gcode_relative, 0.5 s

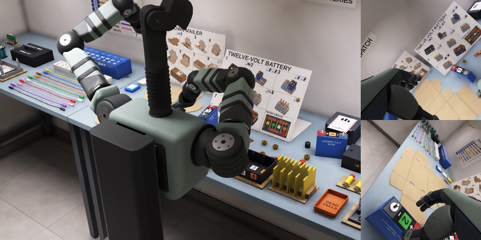R 423 261 134, 0 0 -100, 39 92 0, 48, tips 13 9 105, 20 69 106, 5 69 106, -9 34 55. L 434 360 400, 0 0 -100, -100 0 0, 81, tips 13 10 103, 18 -89 104, 3 -89 105, -11 -90 102. Base. Camera -819 -830 1087, 65 57 -50, 63 -77 -6

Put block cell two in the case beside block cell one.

T1 G91 G1 X0.6 Y1.0 Z-4.5 A0.0 B0.0 C0.0 S50.1
T1 M100 (thumb) 0.0 -1.5 0.0
T1 M100 (index) 0.0 2.1 0.0
T1 M100 (middle) 0.0 3.1 0.0
T2 G91 G1 X-0.1 Y-0.1 Z0.1
